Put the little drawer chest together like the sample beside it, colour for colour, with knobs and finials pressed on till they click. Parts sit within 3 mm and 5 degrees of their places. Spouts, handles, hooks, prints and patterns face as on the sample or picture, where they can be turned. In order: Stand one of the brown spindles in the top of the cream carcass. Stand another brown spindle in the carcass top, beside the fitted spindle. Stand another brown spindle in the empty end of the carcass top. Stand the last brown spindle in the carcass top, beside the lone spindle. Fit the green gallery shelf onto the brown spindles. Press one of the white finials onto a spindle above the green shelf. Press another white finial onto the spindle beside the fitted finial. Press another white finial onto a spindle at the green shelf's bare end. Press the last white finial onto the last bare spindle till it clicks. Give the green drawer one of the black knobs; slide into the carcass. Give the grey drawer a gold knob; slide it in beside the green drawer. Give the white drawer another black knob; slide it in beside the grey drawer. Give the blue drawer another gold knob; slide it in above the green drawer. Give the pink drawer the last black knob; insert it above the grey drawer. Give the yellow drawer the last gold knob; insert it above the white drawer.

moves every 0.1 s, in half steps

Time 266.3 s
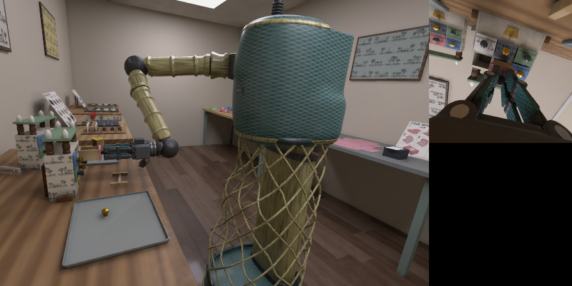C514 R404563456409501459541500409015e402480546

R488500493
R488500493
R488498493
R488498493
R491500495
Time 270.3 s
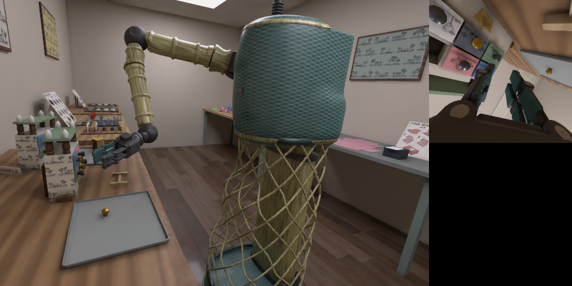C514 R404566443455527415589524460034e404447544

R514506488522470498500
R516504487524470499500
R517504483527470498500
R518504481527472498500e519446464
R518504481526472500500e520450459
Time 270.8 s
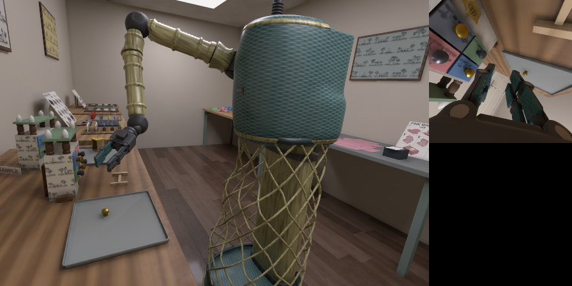C514 R409567439479547414596528492034e408433538

R519504479526472500500
R520504475527474501500
R521502471529476502500
R522502469530476504500
R521502468530476504500
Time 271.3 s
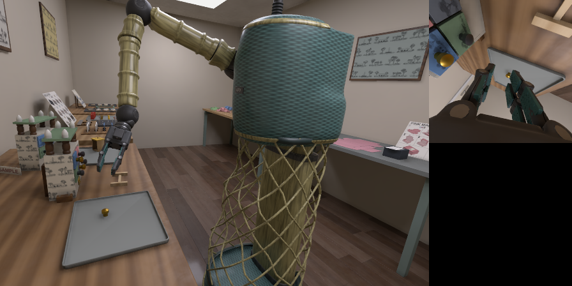C514 R414568432496566425594528520034e413422526

R522502466530478504500
R520500465530478504500
R520500462532478505500
R518500461531480507500
R520500462532480508500e505510471
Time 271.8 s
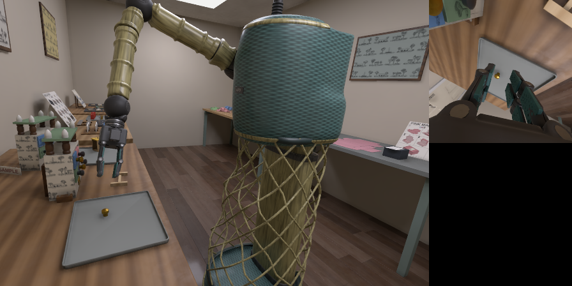C514 R419569421507586450585522549034e416420518

R520500459531480509500e506516464
R518498458531482509500e510514452
R517500457531482509500
R519504454531480509500
R520508449530480511500
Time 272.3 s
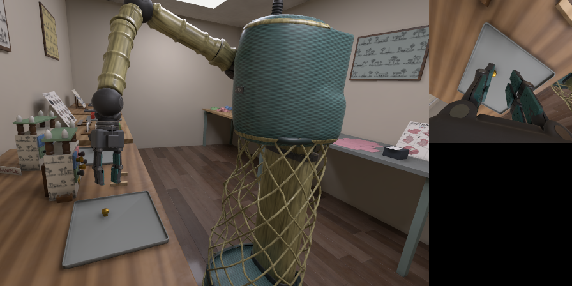C514 R424569411506597476574512567034e420424504

R516516448528482510500e533526414
R514522450527482508500e529540418
R511528460522484507500e527538432
R509528469513488506500
R505522481507492503500
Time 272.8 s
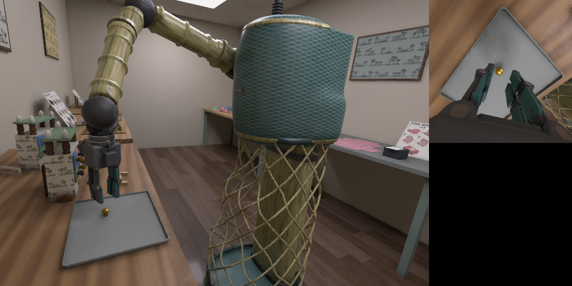C514 R427576399501600498562501579034e427433484

R502514491505496504500
R500506497
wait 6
R500500500
hold
hold
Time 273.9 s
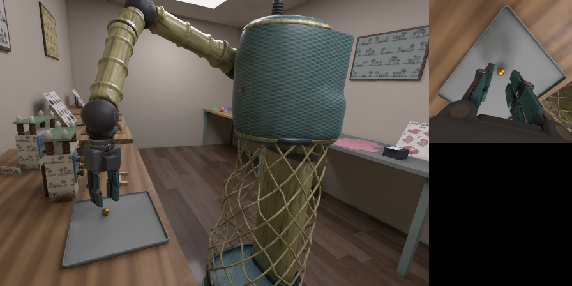C514 R427578398499600500560500580034e429434481

R497512500
R497524500
R499534502
R499538502e494532495
R500534500e493532497
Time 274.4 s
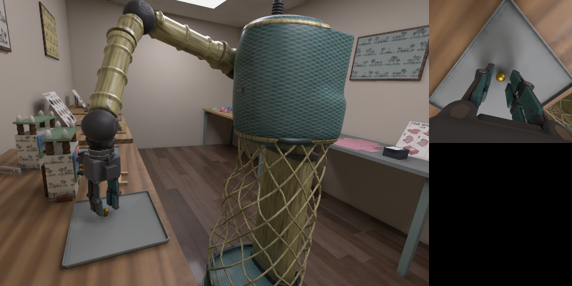C514 R426584398500600500560500580034e428439480

R500522500e498518496
R500512500e501508496
Re502500497
R500498500
hold
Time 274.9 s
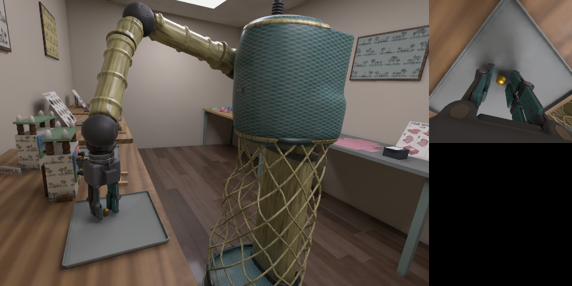C514 R426588398499600500560500580034e428442479

hold
R500500500500500500466
hold
hold
hold
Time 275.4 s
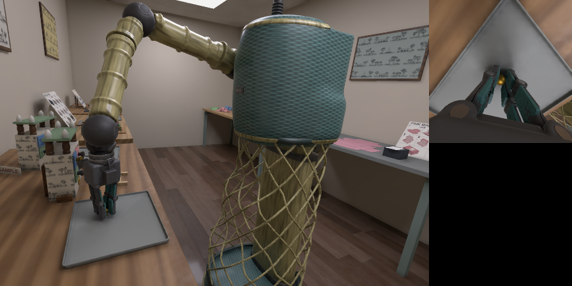C514 R426588398499600500560500580015e428442479

hold
hold
R502490501
R502480501
R500462503
R499446507500502500500e495464522
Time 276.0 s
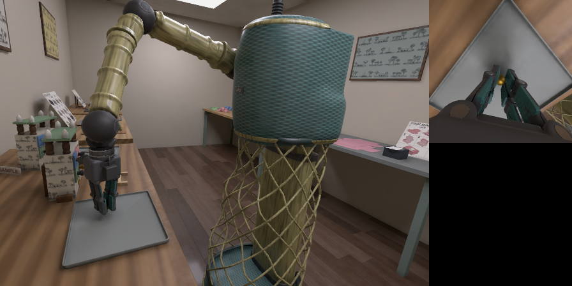C514 R426583398499600500560500580015e428438480

R495428519500504500500
R493424535501506498500
R486428553500510500500
R482442570500512500500e491436562
R475460585500516500500e485446570
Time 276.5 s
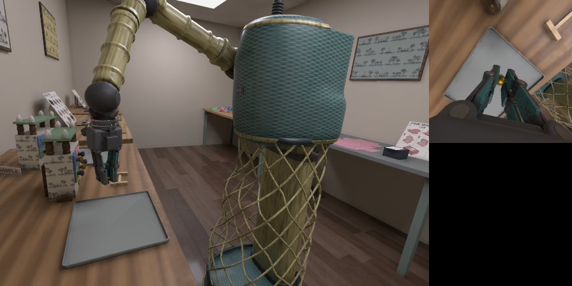C514 R424565409499600499566501575015e427420492

R469478596500518500500e485456567
R464492599500520500500e487464564
R463502601500522500500e487472561
R461508600500524500500e488478557
R461510600502524501500e489478555
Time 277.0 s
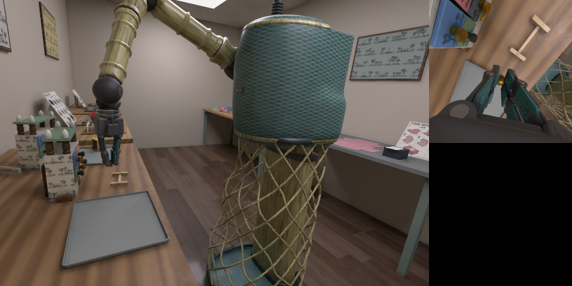C514 R414563436499600498579502561015e424411510

R460512598502524501500e488486554
R458510597500526500500e489486555
R457508599500526500500e489488558
R455508597500526500500e490490561
R457506596500526500500e488494562
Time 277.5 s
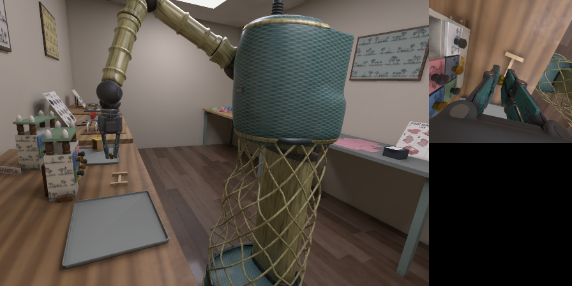C514 R403566463498600499592502540015e420407526

R452502595500526500500e490494567
R449500592500526500500e492496568
R449500592501528498500e492498571
R446496593501530498500e493500573
R445492592500530500500e496500576
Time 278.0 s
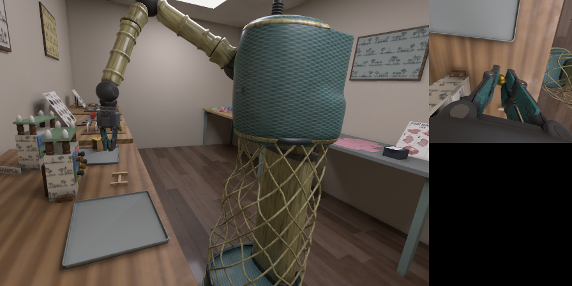C514 R391567487499600499598501517015e418407547

R442490589500530500500e498500576
R441488586500530500500e500504574
R440486585501530498500e502504571
R438484584501532498500e503506567
R438480584503532500500e506504563
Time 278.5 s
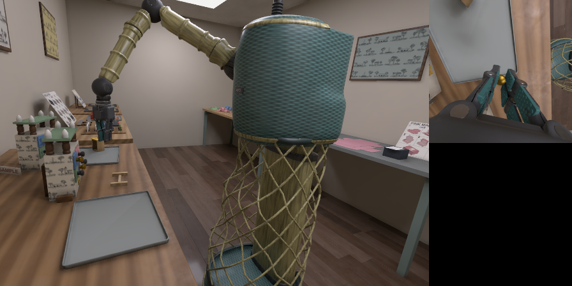C514 R375564511500600498599500488015e418408568

R437480582502534501500e507504559
R437480582502534501500e507506552
R437480582502532501500e507508549
R437482582502528501500e505512545
R439488582502524501500e503516541
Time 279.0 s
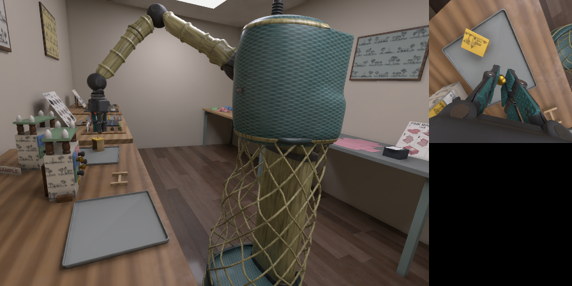C514 R357559534500600499591500458015e420410584

R447502573502520501500e498522534
R456514565502514501500
R467526548502508501500
R479530529502506501500
R490526515
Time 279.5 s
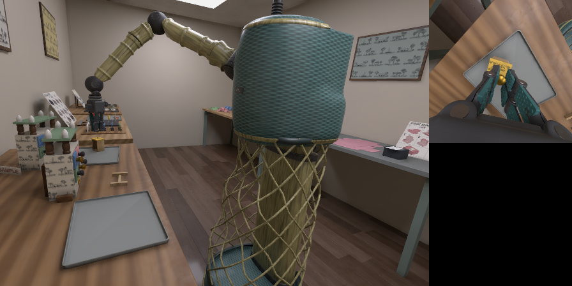C514 R345563552500600500584500445015e418418590

R499516504
R501506498
hold
hold
hold
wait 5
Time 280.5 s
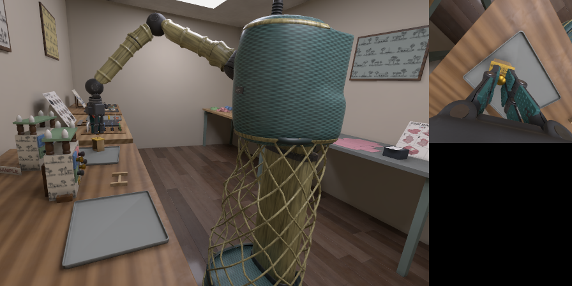C514 R344566553500600500584500445015e417419589

hold
hold
R503498500
hold
hold
R501498498
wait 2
R501504498
R501508498
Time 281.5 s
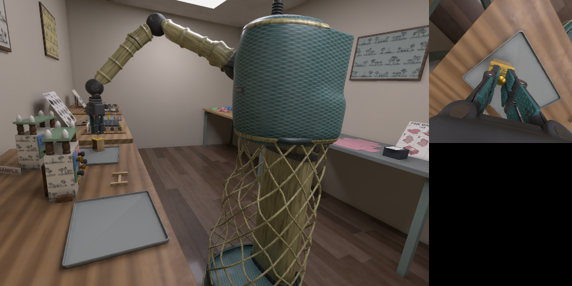C514 R344566553500600500584500445015e417419589

R500512497e496514505
R500514497e495516506
R500514500e494512501
R501510498e495508496
R502510497e495508496
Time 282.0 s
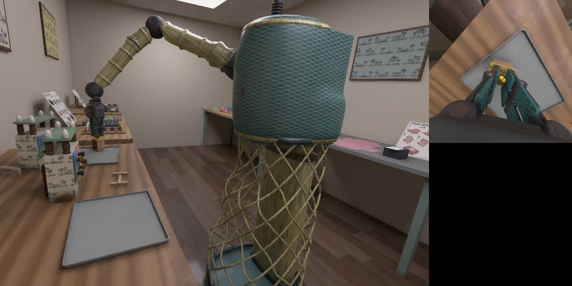C514 R344570553500600500584500445015e416422589

R502508497e497506498
Re498504499
hold
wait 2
R501506498
R501510498
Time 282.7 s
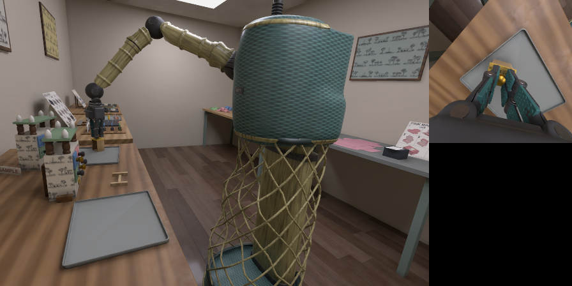C514 R344571553499600500584501445015e416423589

R501516498
R501520498498500499500
R503524500
R503528500
hold
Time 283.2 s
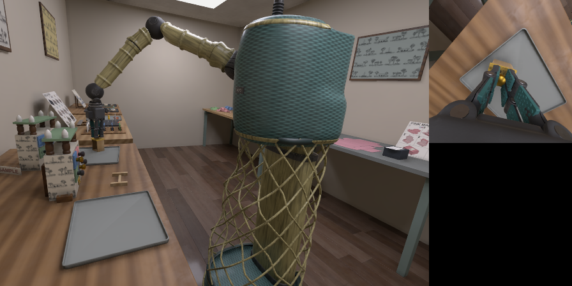C514 R344571553499600500584501445015e415424588

hold
hold
R503518500
R503508500
R503484500
R502458497500500500500
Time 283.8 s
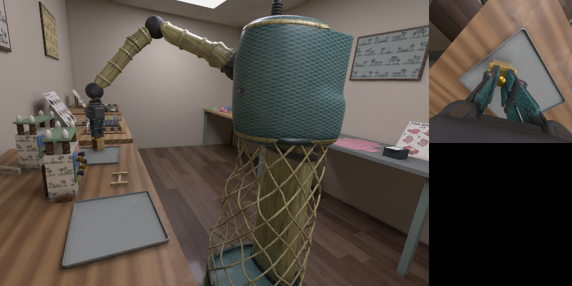C514 R344569553500600500584500445014e416422589

R505430491498500503500e525456520
R510418488494500508500e535448533
R517428475487498513500e536446529
R522448463482496516500e532442508
R526474452478494518500e527450496
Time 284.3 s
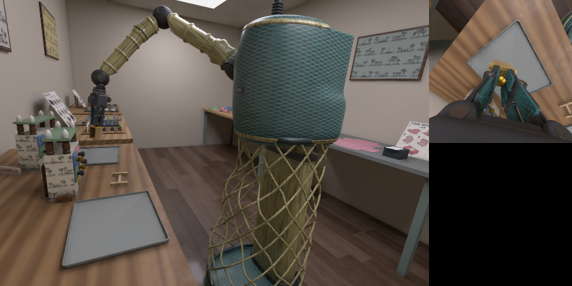C514 R347553547490599491584503446014e424408594

R532494444474494520500e520470503
R538512443473494522500e512490514
R538522446470494522500e503510525
R539532444468494521500e497532542
R539538444468494521500
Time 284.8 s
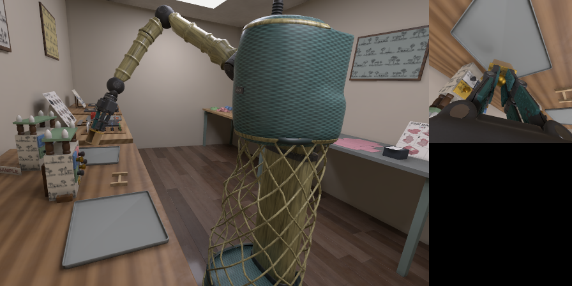C514 R357556532472590465586507449014e427407597

R541538443468496518500
R545536444466498517500
R548534443465500518500
R548530443465502518500
R549524442466506517500
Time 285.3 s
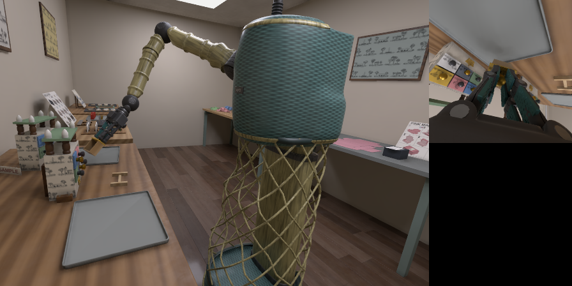C514 R369566515457567439585506447014e423424609

R551518443468508515500e482574519
R552512444469512516500e479568504
R552506444471516517500e477568497
R552502447473520517500e473566483
R548498449473522517500e468568467
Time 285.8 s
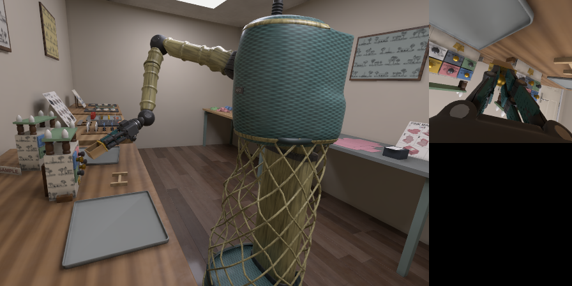C514 R381567502441544433576503435014e417442608

R546496449476522517500e467568458
R547496451481522518500
R547494451482524519500
R546492449482526519500
R547492445482526519500
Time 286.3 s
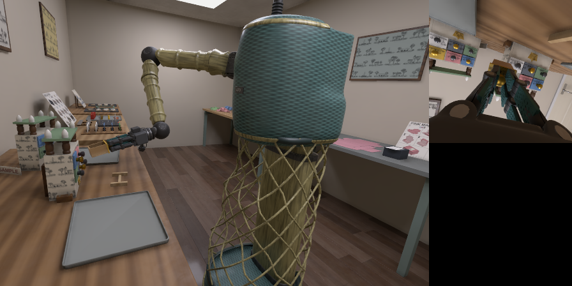C514 R394565488419519444557501418014e408461593

R545492441484524520500
R536492439485522519500e478576400
R523492439488518516500e485562403
R507494444493514512500e491544428
R492496455495510509500
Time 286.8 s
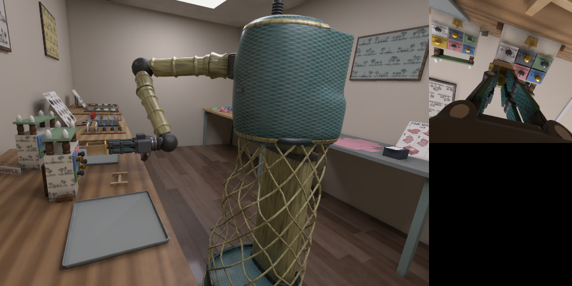C514 R400564474409503458542500409014e403479570

R487498472
R487500484
hold
R498498499
hold
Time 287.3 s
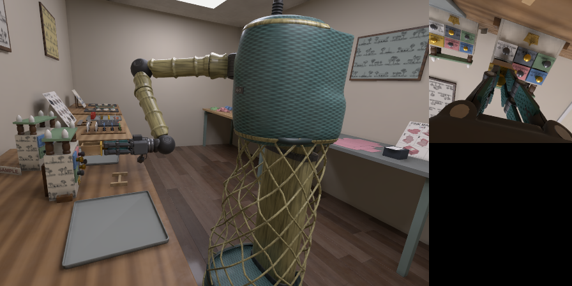C514 R398563470409500459541499409014e402481566

hold
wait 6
R496500499
R490500497
R487498494
R488498493
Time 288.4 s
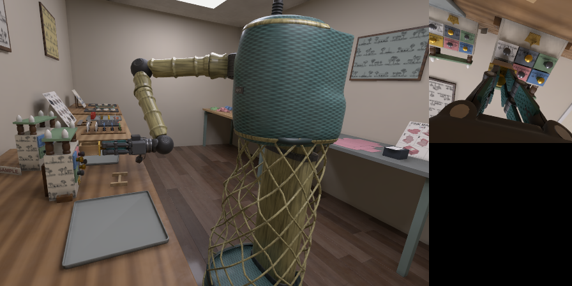C514 R396563469409500459541499409014e402480566

R488500493
R488500493
R489500494
R491498495
hold
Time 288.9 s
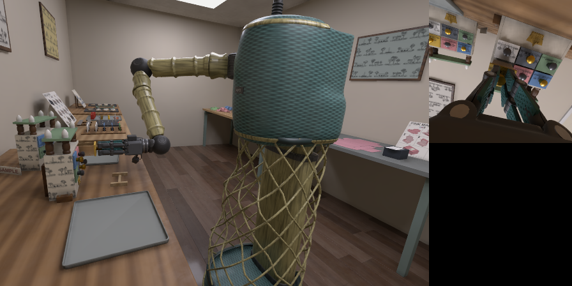C514 R393564468409500459541500409014e402480566

hold
hold
R491500495
R480500489
R467500484
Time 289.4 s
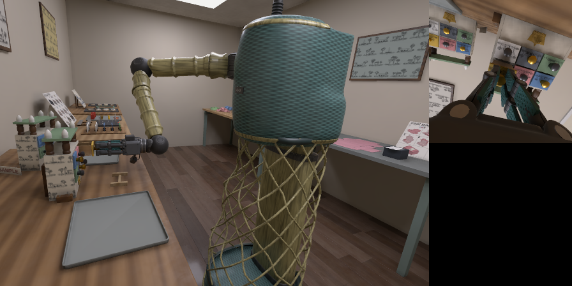C514 R390563467409500459541500409014e402479566

R459500480
R459498480
R465498483
R474498487
R483498492
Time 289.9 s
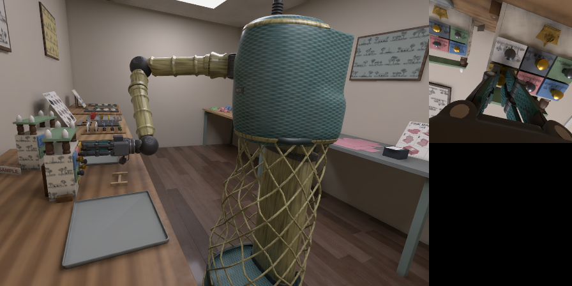C514 R380563462409500459541499409014e402478564

R493498497
hold
hold
R494498498500500500525
hold
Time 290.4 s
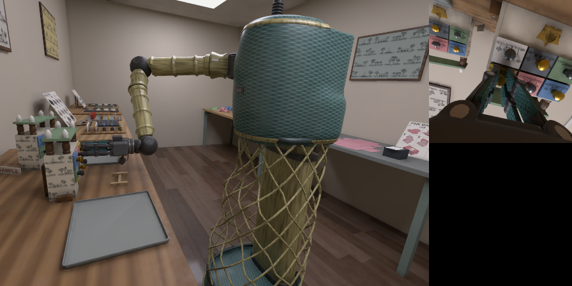C514 R380563462409501459541499409015e402478564

hold
R501500498
R504500501
R509500502e499496494
R518500507
